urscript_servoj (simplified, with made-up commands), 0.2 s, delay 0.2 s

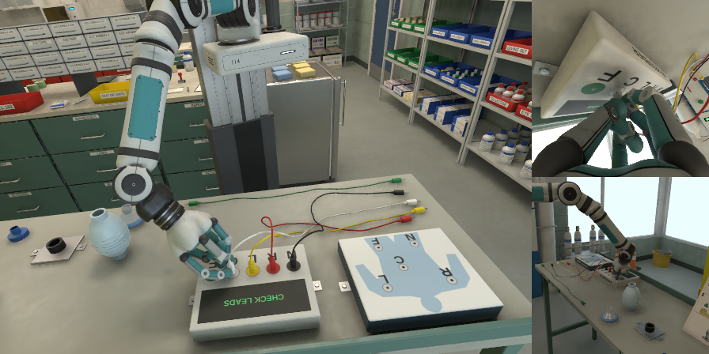R joints 38 79 60 52 54 -134, 670 -273 899, 40 50 -77, 37 68 64, 22, tips 0 32 91, 8 4 139, -3 -10 125, 8 -13 108, -15 2 143. Torso joints 878. Base. Camera 1098 -315 1381, -79 27 -54, 38 92 -10
servoj([0.6640, 1.3804, 1.0482, 0.9071, 0.9498, -2.3345])
rq_move(220)
set_thumb([0.000, 0.032, 0.091])
set_index([0.008, 0.004, 0.139])
set_middle([-0.003, -0.010, 0.125])
set_ring([0.008, -0.013, 0.108])
set_little([-0.015, 0.002, 0.143])
set_torso([0.878])
set_base([0.000, 0.000, 0.0000])

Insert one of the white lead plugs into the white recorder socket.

servoj([0.6629, 1.4018, 1.0320, 0.9056, 0.9468, -2.3327])
rq_move(209)
set_thumb([0.000, 0.028, 0.100])
set_index([-0.008, 0.000, 0.129])
set_middle([-0.011, -0.015, 0.113])
set_ring([0.012, -0.017, 0.093])
set_little([0.001, -0.001, 0.135])
set_base([0.000, 0.000, 0.0001])
